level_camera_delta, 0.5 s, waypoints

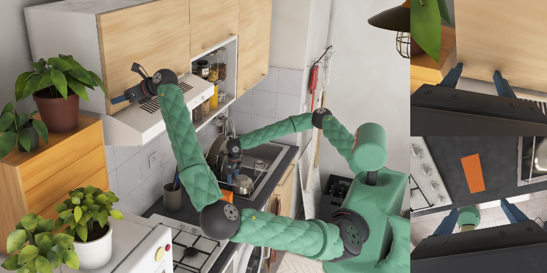R 154 1258 2088, 0 100 0, 44 0 90, 95. L -306 534 1457, -82 42 40, 44 0 90, 70. Camera 1524, 0 43 90, 100 0 0

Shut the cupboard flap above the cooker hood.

R499501501500500500500 L519500491500500500501
